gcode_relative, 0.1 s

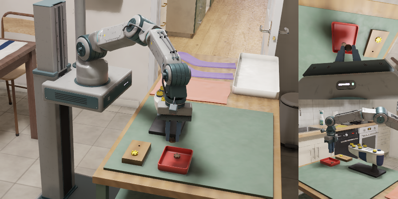R 584 -445 987, -1 -1 -100, -95 -31 1, 21. Base. Camera 940 -1707 1712, -30 86 -41, 94 35 4

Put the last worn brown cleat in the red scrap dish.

G91 G1 X1.0 Y-4.0 Z-9.1 A-0.1 B0.0 C-1.0 S0.0
